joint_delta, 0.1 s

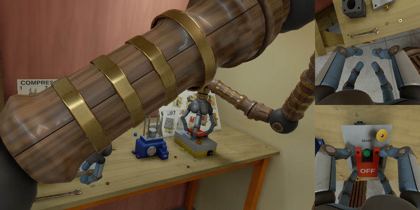R joints 58 29 -60 94 26 -108 155, 644 -388 106, -1 0 -100, -85 -53 1, 91, tips 0 -57 178, 53 3 178, 3 54 178, -53 -2 178. L joints 87 63 -119 131 -152 79 -19, 531 346 164, 40 9 -91, 27 -96 2, 43, tips 0 31 178, 31 0 179, 0 -31 179, -31 0 179. Torso joints 618. Camera -85 634 601, 69 -66 -29, -66 -74 11

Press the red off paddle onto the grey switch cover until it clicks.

R499498499499495503501485t500511497i489487497m488486496r511512497 Lt500500500i500500500m500500500r500500500
